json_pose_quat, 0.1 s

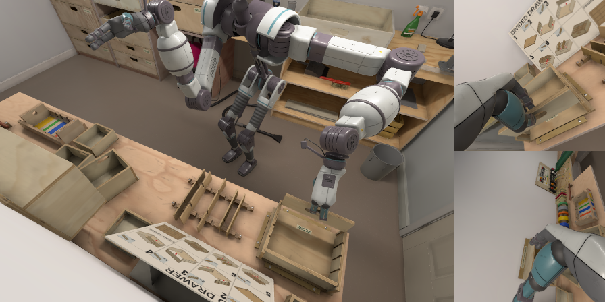R 731 -37 538, 72 69 8, 67 -67 -32, 119, tips 21 -14 152, 30 130 154, 6 130 155. L 523 762 158, -6 19 -98, -91 -42 -3, 7, tips 22 -42 153, 31 -67 154, 5 -71 155. Base. Camera 982 757 849, -46 -44 -77, -71 70 3
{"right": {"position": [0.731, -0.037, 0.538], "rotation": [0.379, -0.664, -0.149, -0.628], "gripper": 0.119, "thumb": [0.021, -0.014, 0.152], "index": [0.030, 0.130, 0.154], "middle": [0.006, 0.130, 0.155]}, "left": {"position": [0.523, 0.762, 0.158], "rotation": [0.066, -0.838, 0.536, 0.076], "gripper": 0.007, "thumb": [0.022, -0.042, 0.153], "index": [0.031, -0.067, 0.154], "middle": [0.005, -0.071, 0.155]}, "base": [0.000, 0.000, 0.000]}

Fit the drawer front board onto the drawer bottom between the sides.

{"left": {"position": [0.523, 0.762, 0.150], "gripper": 0.000, "thumb": [0.026, -0.062, 0.147], "index": [0.029, -0.050, 0.147], "middle": [0.005, -0.065, 0.153]}}
